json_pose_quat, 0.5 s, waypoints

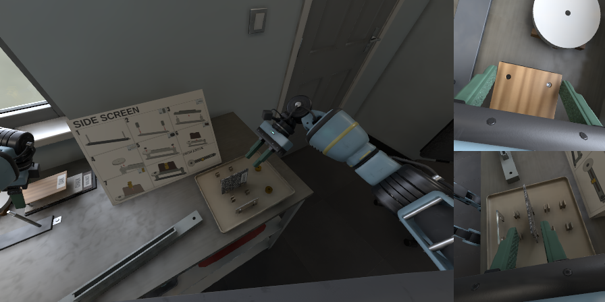R 538 -119 133, -31 67 -68, 91 41 -1, 32. L 513 642 59, -21 41 -89, 89 45 0, 89. Base. Head -4 47. Camera 182 -6 558, 68 -5 -73, -7 -100 0
{"right": {"position": [0.538, -0.119, 0.133], "rotation": [0.339, -0.497, -0.769, -0.215], "gripper": 0.032}, "left": {"position": [0.513, 0.642, 0.059], "rotation": [0.203, -0.510, -0.826, -0.124], "gripper": 0.089}, "base": [0.000, 0.000, 0.000], "head": [-0.075, 0.814]}

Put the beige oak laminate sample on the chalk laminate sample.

{"left": {"position": [0.512, 0.642, 0.051], "rotation": [0.203, -0.511, -0.826, -0.124], "gripper": 0.076}}
